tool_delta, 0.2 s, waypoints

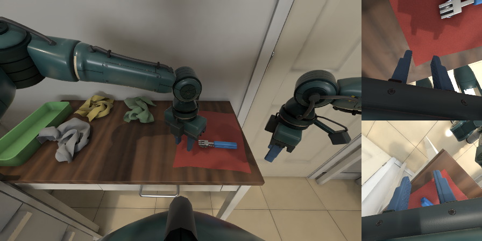R 270 353 254, 0 100 -1, -58 -1 -82, 40. L 11 359 290, 0 100 1, 80 1 -60, 34. Base. Head 0 42. Camera 1278, 0 67 74, 100 0 0

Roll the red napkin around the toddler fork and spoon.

R482514507500500486496 L491495505500500532501 B500501500 E500502
